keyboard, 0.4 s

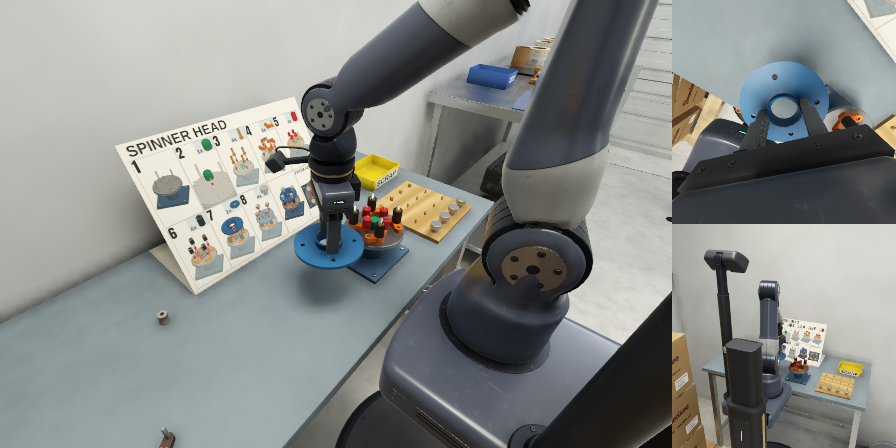R 0 368 457, -1 100 -1, -23 1 97, 46. Base. Camera 1314, 2 60 80, 100 -3 0

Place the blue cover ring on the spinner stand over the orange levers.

> d54 r28 w65 e3 x10
